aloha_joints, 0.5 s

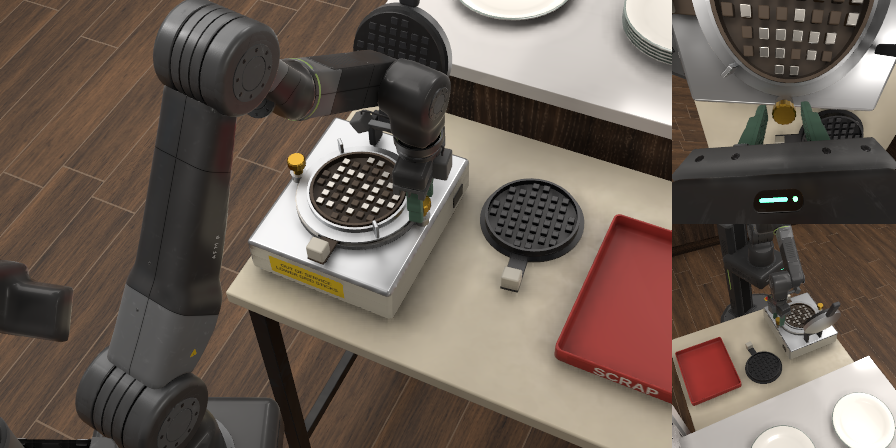R joints 32 41 84 0 55 74, 459 -329 888, 0 0 -100, 96 -28 0, 42. Torso joints 423. Base. Camera -493 -367 2047, 61 11 -78, 6 -99 -9
[0.561, 0.719, 1.464, -0.002, 0.959, 1.290, 0.38, 0.423, 0.000, 0.000, 0.000]

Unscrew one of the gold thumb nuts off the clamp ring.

[0.563, 0.719, 1.464, 0.001, 0.957, 2.383, 0.38, 0.423, 0.000, 0.000, 0.000]
